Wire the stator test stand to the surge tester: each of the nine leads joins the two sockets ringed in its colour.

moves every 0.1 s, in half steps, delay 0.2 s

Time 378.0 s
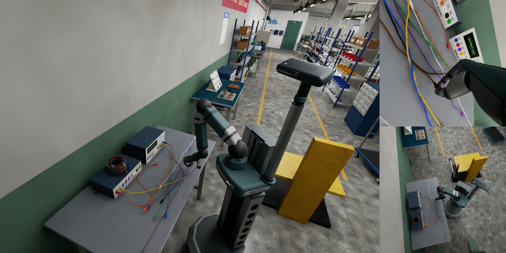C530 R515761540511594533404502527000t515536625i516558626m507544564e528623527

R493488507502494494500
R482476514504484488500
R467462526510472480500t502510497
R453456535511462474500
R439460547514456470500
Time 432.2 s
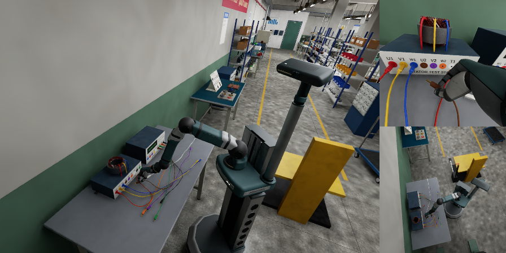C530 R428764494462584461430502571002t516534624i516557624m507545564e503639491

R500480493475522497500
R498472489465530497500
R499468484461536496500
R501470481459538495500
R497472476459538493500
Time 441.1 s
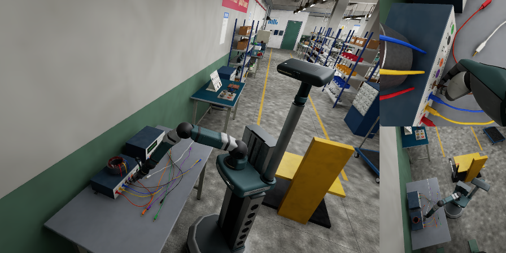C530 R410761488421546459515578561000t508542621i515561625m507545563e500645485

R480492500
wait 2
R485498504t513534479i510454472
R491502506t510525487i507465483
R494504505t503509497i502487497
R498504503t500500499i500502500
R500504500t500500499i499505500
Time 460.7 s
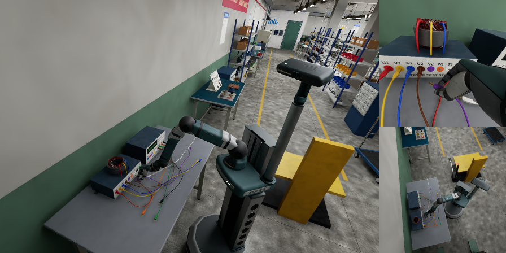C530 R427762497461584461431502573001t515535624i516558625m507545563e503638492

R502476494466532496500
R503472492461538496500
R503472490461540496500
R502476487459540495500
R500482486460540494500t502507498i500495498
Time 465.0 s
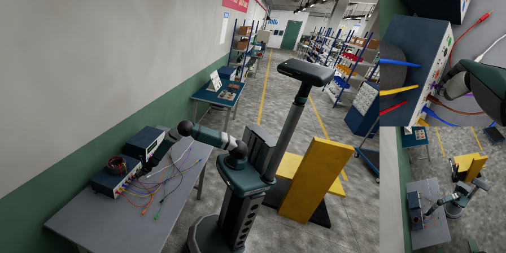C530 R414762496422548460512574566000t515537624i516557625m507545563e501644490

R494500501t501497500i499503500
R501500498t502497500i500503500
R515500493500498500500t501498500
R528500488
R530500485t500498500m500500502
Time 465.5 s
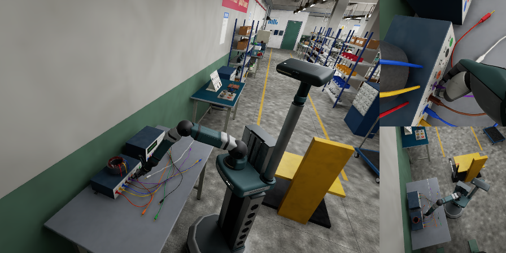C530 R413762497422548460512574566004t515534624i516561625m507545563e501643490

R527500483497500500500t500503501i500496501m499499511
R518500486
R510498493i499500500
Rt500505500i500502499
R501498498t500505500
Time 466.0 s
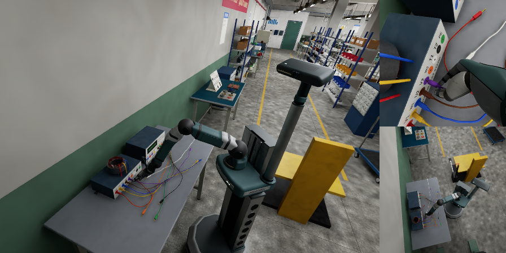C530 R419762493422548459511575565002t515535625i516560626m506543572e502640488

R498498499t500505500
R497498500t500505500
R494500501t500506500
R490500503
R487498505t500505499
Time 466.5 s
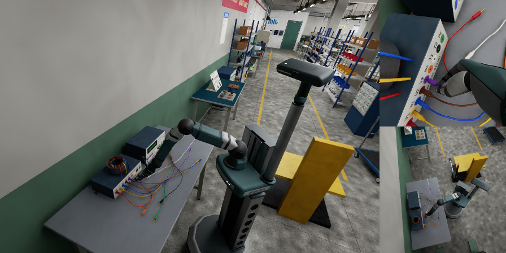C530 R419761493422547459511575565000t515541625i516561625m506544574e502640488

R480496508t501509496i501490497m500500499
R473494510t501507497i501491498m500500497
R469494510
R474496509500500503500
R480500508t505507498i502491497
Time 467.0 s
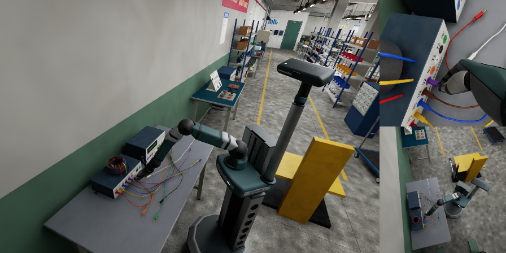C530 R417761494423548459512575565000t514545624i516560625m506544573e502641488

R484502506t507508498i502489497m500500499
Rt508510498i502489497m500500498
Rt508511497i502488496
hold
R486500502t509512496i502487496
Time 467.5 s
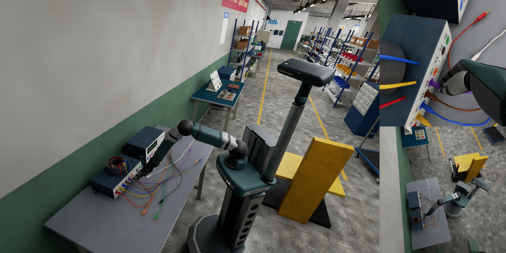C530 R415761495422548459512575565000t508545624i516561626m506544571e502642489

R490498500t508506498i501491497m500499500
R493498500t508494500i500498499m500500502
R496498499t507486501i500503500m500499504
R498496499t508485501i500504500
R504494501t508486501m500500502
R515492503t502494500m500500501
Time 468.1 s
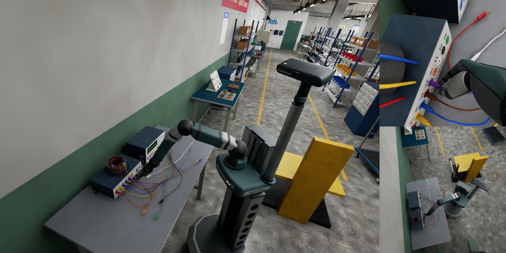C530 R415761494422548459511575565001t512536624i515562625m506543573e502642489

R529486508t500499500
R539476508504496501500
R546466498513484499500t499502500
R547458487522470501500
R542460469529458501500
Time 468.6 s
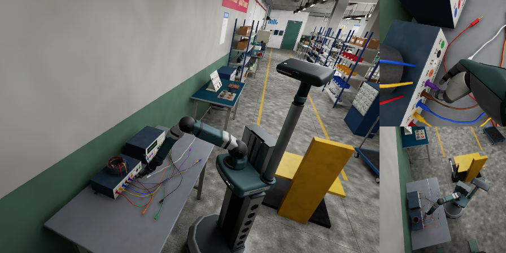C530 R421757496423548459510573567010t516529624i516564625m506543574e503637489

R534468453530452502500t500497500i500503500
R523480437532448500500
R516490430530446502500
R511498427532446503500i499501500
R509500425531446505500
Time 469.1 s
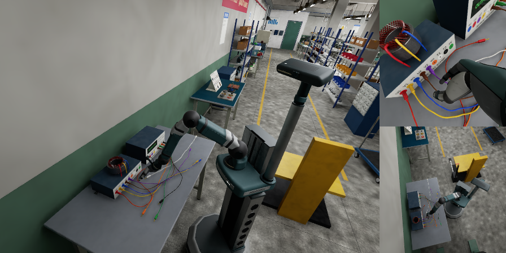C530 R431750485441560445479554582013t515527624i516566625m506543574e508626486

R509502425531448505500
R510504424531448505500
R510506424531448505500
R512510425533448506500
R514518429533448506500
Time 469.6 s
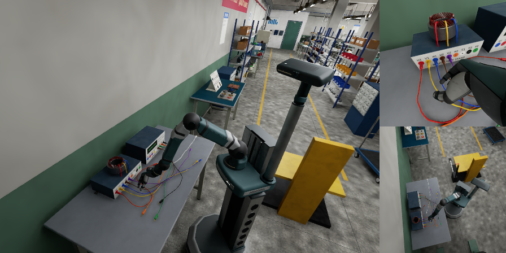C530 R435751466466574442440530574013t515527624i515567625m506543574e509625478

R514526432531448508500
R515536437530452509500
R518542444529456508500
R515536459520470507500
R509526474510482503500
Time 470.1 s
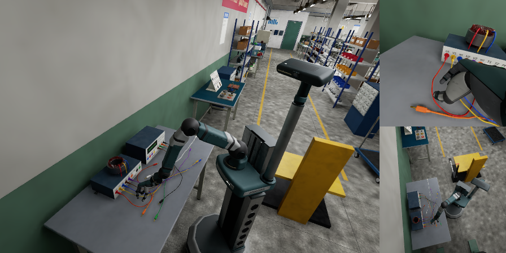C530 R439758451484587454411507545013t515527624i515567625m506543574e507629469

R505516486
R502506494
hold
hold
hold
hold
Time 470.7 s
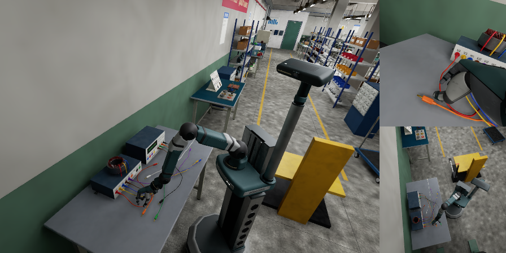C530 R441763446487590459406502535013t515527624i515567625m506543574e505633465

hold
R505504496t500503500i500498500
R511510491499498502500t500508498i501492498m500500498
R519520484499496502500t500504499i500497499m500500499
R524526480t500498500i500501500m500500501
R522530484t500496501m500500501
R514530488499498502500
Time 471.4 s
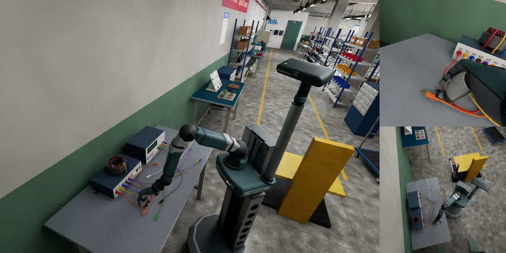C530 R444766444487590458406502534006t515532623i516562624m506543573e505635464

R507526493
R502516497t500504500i500497500
R501508498
R500502497t500504500
Rt500504500i500497500
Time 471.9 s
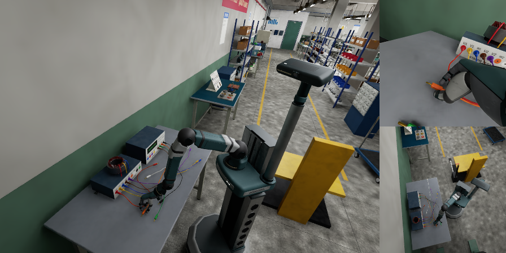C530 R446771441487590458405502532008t515530624i516564625m506543574e503640462

R500502497
R500502497t499503500i500497500
R500502497t499503500i500497500
R500502497t499504500i500497500
R500500497t499500500i500501500
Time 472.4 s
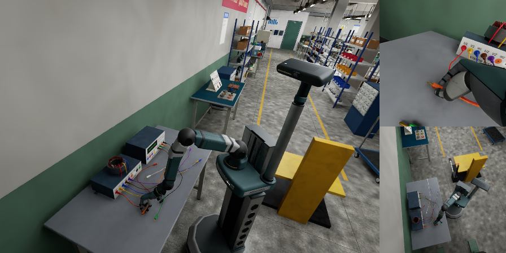C530 R446771441487590457405502532002t515534624i516560625m506543574e503640462

R499494502t501506498i501495498m500500499
R503482507t502511496i502488496m500500497
R505466513500502500500i502489496
R507456517500504500500t501505498i501494498m500500497
R506460516m500500497
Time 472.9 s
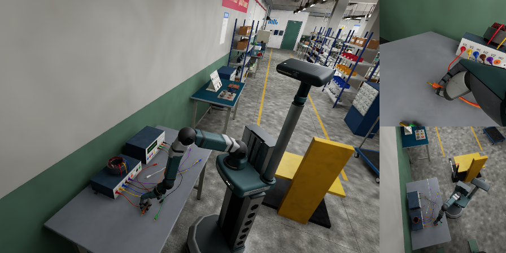C530 R447769441487590458405502532000t515537624i516558625m506543572e504639462

R503470512m500500497
Rm500500497
hold
R500500500i500495499m500500497
hold
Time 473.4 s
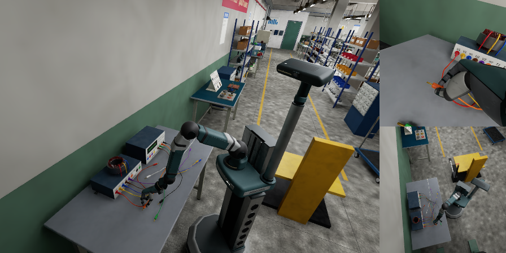C530 R448762445486590458406502534000t516536624i516558625m506544568e507631464

R500498503498502499500m500500497
R502498514495508497500
R503496530490518493500
R507494552482532487500i501494498m500501498
R510490571476544485500
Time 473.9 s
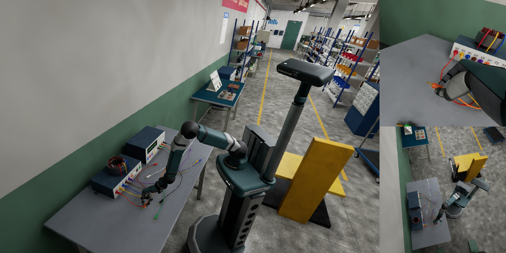C530 R448761446486589457407504538000t516536624i516559625m507544564e507630465

R511490581474550484500
R511490584474552484500
R507488583473554486500
R504488584473554486500
R494488584475554487500
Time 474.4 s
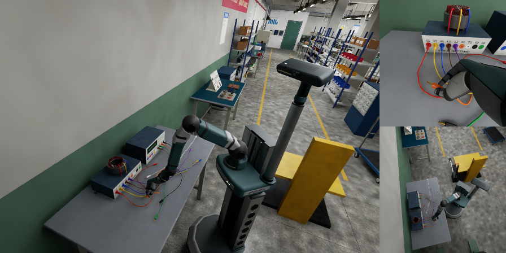C530 R450759464477581446431526568001t516536624i516558625m507545563e508626474

R488488582475554487500t500507498i501493498
R476486579475556487500t500509498i501492497
R465486576475556487500t501511497i502490496
R450486570475554487500t501512497i502488496
R440490563475554487500t501514495i502487495
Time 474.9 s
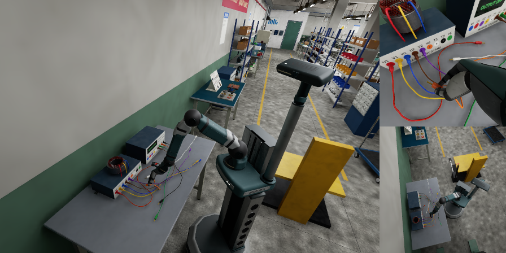C530 R446755483458571444474550583000t516536624i516558625m507545563e510623485

R435502557477554488500t501515494i502485494
R437514551479550488500
R442528540483542490500t501514495
R452534529487532493500
R467532518493520495500
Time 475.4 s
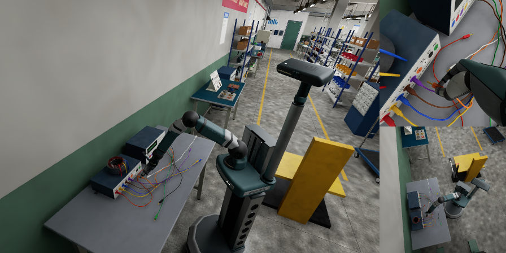C530 R430755498442566453517567572000t516537624i516558625m507545563e508628491

R480522510
R491510506500502500500t501512496i502488496
Rt500507498i501493498
Rt500505498i501494498
hold
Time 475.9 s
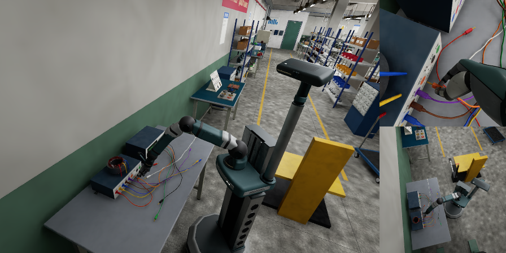C530 R423761501438566457528569566000t516537624i516558625m507545563e504638493

hold
Ri501494498
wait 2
R494502501
R490504503
R488504503
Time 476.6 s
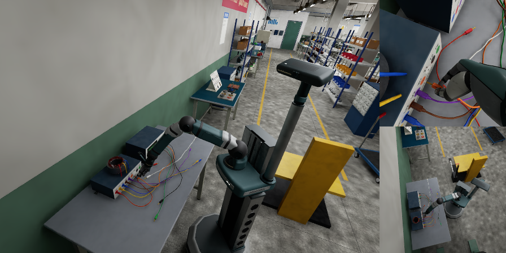C530 R423761501438566457528569567001t515536624i516558625m507545563e504638493

R488500503
R488500503
R488500506
R488500506
R489498505
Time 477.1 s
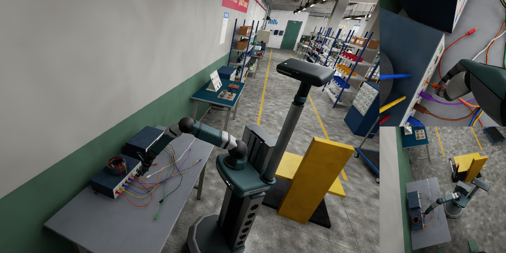C530 R420762502438566457528569567001t515536624i516558625m507545563e503640493

hold
R496500502t502507499i501493498
Rt502509498i501492497
Rt503510497i502490497
Rt503512496i502488496
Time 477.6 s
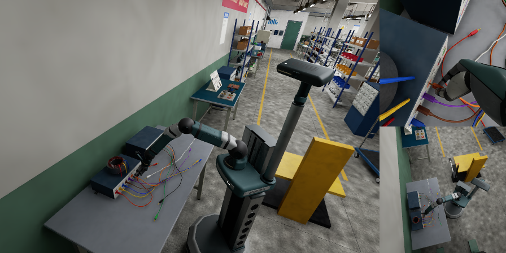C530 R418762503438566457528569567000t515536624i516558625m507545563e502641493

Rt503513495i502487495
R497500500t503518493i503482492
R493500503t504527488i505473487
R490500503t505528487i506472486
R488500503t505529487
